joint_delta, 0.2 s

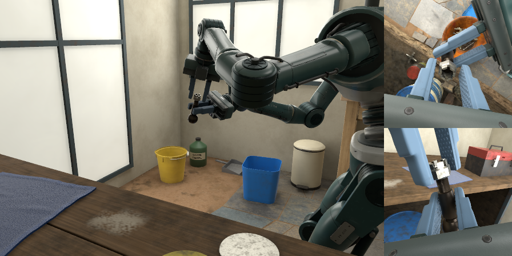R joints 25 -9 -46 85 -134 22 -54, 488 231 164, 49 87 -1, 81 -45 38, 20. L joints 63 59 -50 115 -102 90 -21, 470 238 208, 31 -21 -93, -91 -35 -23, 33. Torso joints 431. Camera 11 1098 382, 47 -84 -28, -87 -49 -1

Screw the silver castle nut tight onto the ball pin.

R500500500500501499499480 L486494519497498508782500
